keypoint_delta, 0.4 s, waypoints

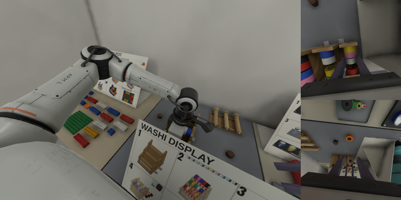R 397 362 86, -63 71 32, -52 -8 -85, 50. L 112 453 238, 0 100 0, -52 0 -85, 42. Base. Camera 516, 0 63 77, 100 0 0

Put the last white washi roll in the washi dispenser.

R500500500 L483500510493500488509500513 B500500500
